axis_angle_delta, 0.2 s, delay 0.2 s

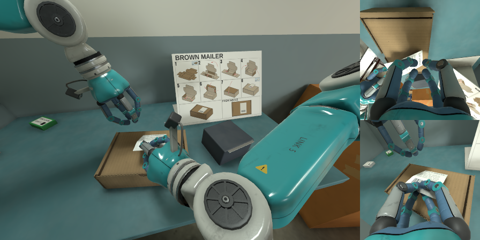R 359 22 900, 81 45 -36, -3 -60 -80, 0, tips 0 -7 122, 9 0 123, 0 6 123, -7 0 124. L 450 72 934, -1 -30 -95, 79 58 -19, 18, tips 0 16 123, 15 0 123, 0 -16 123, -15 0 123. Base. Head -10 38. Camera 161 -15 1136, 77 -14 -62, -17 -98 0

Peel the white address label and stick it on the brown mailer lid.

right position: -0.8 0.1 -1.8; thumb: -0.1 0.4 -0.2; index: -0.3 -0.3 -0.1; middle: 0.0 -0.8 -0.5; ring: 0.9 0.0 -0.5
left position: -1.5 -4.3 -1.8; gripper: 1.7; thumb: 0.0 0.0 0.0; index: 0.0 0.0 0.0; middle: 0.0 0.0 0.0; ring: 0.0 0.0 0.0
base: 0.0 0.0 0.0
